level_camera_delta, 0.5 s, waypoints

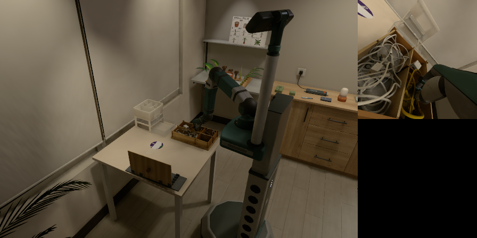R 147 1099 1696, 9 98 19, -65 -9 75, 0, tips 14 42 124, 24 46 124, 5 49 125. Base. Camera 1151, 0 51 86, 100 0 0

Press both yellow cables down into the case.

R502509497500485486500t502516493i498494497m500492495 B500500500
